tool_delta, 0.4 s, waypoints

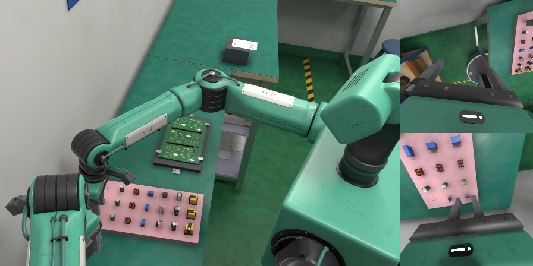R -177 850 657, 1 100 0, -10 0 -100, 26. L -160 692 385, 0 100 0, 49 0 87, 110. Camera 915, 7 65 76, 99 -11 0

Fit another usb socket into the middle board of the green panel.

R497501534500499500500 L500501500500500500500
